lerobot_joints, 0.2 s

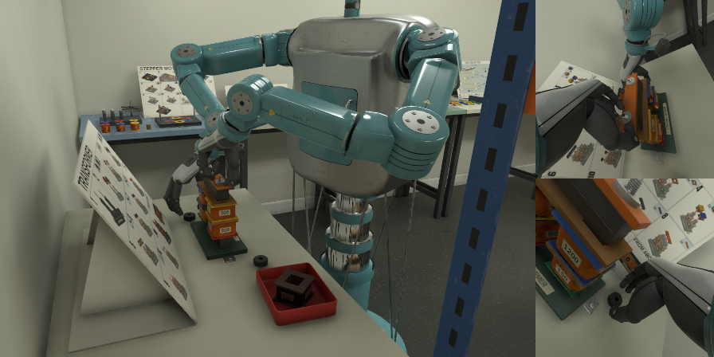R joints 89 31 -118 113 30 -69 106, 472 -118 36, 0 0 -100, 100 -2 0, 42, tips 15 18 124, 21 75 125, 4 75 126. L joints 67 31 -62 99 77 -69 -13, 479 48 151, -5 -1 -100, -30 95 1, 19, tips 17 -23 107, 17 -70 108, 6 -44 71. Torso joints 312. Base. Camera 875 747 451, -56 -75 -34, -80 59 2
{"right_j1.pos": 89.5, "right_j2.pos": 31.3, "right_j3.pos": -118.0, "right_j4.pos": 112.9, "right_j5.pos": 29.5, "right_j6.pos": -69.0, "right_j7.pos": 105.7, "right_grip.pos": 43, "right_thumb_x.pos": 15.3, "right_thumb_y.pos": 18.5, "right_thumb_z.pos": 124.1, "right_index_x.pos": 21.3, "right_index_y.pos": 75.0, "right_index_z.pos": 125.3, "right_middle_x.pos": 3.9, "right_middle_y.pos": 75.2, "right_middle_z.pos": 125.5, "left_j1.pos": 67.4, "left_j2.pos": 30.8, "left_j3.pos": -62.0, "left_j4.pos": 98.7, "left_j5.pos": 77.4, "left_j6.pos": -69.3, "left_j7.pos": -13.4, "left_grip.pos": 19, "left_thumb_x.pos": 16.5, "left_thumb_y.pos": -23.3, "left_thumb_z.pos": 107.1, "left_index_x.pos": 17.2, "left_index_y.pos": -70.2, "left_index_z.pos": 107.8, "left_middle_x.pos": 6.4, "left_middle_y.pos": -43.5, "left_middle_z.pos": 71.4, "t1.pos": 311.7, "forward.pos": 0.0, "left.pos": 0.0, "turn_left.pos": 0.0}

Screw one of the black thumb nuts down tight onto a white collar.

{"right_j1.pos": 89.5, "right_j2.pos": 31.3, "right_j3.pos": -118.0, "right_j4.pos": 112.9, "right_j5.pos": 29.5, "right_j6.pos": -69.0, "right_j7.pos": 105.7, "right_grip.pos": 43, "right_thumb_x.pos": 15.2, "right_thumb_y.pos": 18.6, "right_thumb_z.pos": 124.1, "right_index_x.pos": 21.4, "right_index_y.pos": 74.9, "right_index_z.pos": 125.3, "right_middle_x.pos": 3.8, "right_middle_y.pos": 75.1, "right_middle_z.pos": 125.6, "left_j1.pos": 67.4, "left_j2.pos": 30.8, "left_j3.pos": -61.9, "left_j4.pos": 98.7, "left_j5.pos": 77.4, "left_j6.pos": -69.3, "left_j7.pos": -13.4, "left_grip.pos": 20, "left_thumb_x.pos": 16.5, "left_thumb_y.pos": -23.3, "left_thumb_z.pos": 106.1, "left_index_x.pos": 17.1, "left_index_y.pos": -70.6, "left_index_z.pos": 107.8, "left_middle_x.pos": 6.4, "left_middle_y.pos": -43.6, "left_middle_z.pos": 74.5, "t1.pos": 311.7, "forward.pos": 0.1, "left.pos": 0.1, "turn_left.pos": 0.0}
